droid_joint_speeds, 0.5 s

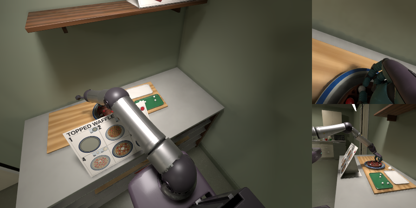R joints -14 76 11 44 -54 41 76, 782 165 40, 0 0 -100, 90 -43 0, 3, tips 18 33 107, 19 58 108, 7 44 66, -10 42 59, -21 41 54. Torso joints 745. Base. Camera 11 117 806, 56 -32 -76, -49 -87 0

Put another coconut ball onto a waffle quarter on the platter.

[0.00, 0.00, 0.00, 0.00, 0.00, 0.00, 0.00, 1.00, 0.000, 0.000, 0.000, 0.000, 0.000, 0.000, 0.000, 0.000, 0.000, 0.000, 0.000, 0.000, 0.000, 0.000, 0.000, 0.000, 0.000, 0.000, 0.000]
